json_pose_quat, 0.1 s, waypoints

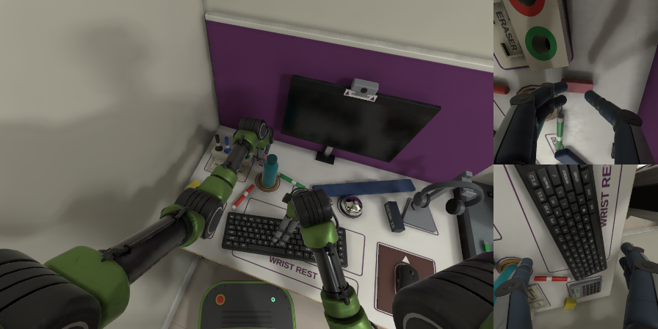R 350 -123 885, -7 22 -97, -92 35 14, 126, tips 0 -75 145, 12 74 147, -12 74 147. L 667 -74 798, -5 -7 -100, 85 -53 0, 26, tips 0 22 146, 12 -20 146, -12 -21 146. Base. Head 0 57. Camera 104 0 1599, 54 0 -84, 0 -100 0
{"right": {"position": [0.350, -0.123, 0.885], "rotation": [0.033, -0.558, 0.822, 0.110], "gripper": 0.126, "thumb": [0.000, -0.075, 0.145], "index": [0.012, 0.074, 0.147], "middle": [-0.012, 0.074, 0.147]}, "left": {"position": [0.667, -0.074, 0.798], "rotation": [0.020, 0.875, 0.482, -0.040], "gripper": 0.026, "thumb": [0.000, 0.022, 0.146], "index": [0.012, -0.020, 0.146], "middle": [-0.012, -0.021, 0.146]}, "base": [0.000, 0.000, 0.000], "head": [0.000, 0.996]}

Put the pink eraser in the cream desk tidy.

{"right": {"position": [0.329, -0.135, 0.810], "rotation": [0.002, -0.653, 0.757, -0.001], "thumb": [0.000, -0.076, 0.145]}, "left": {"position": [0.668, -0.074, 0.799], "rotation": [0.021, 0.875, 0.482, -0.038], "gripper": 0.025, "index": [0.012, -0.021, 0.146]}, "base": [0.000, 0.000, 0.001], "head": [0.017, 0.988]}
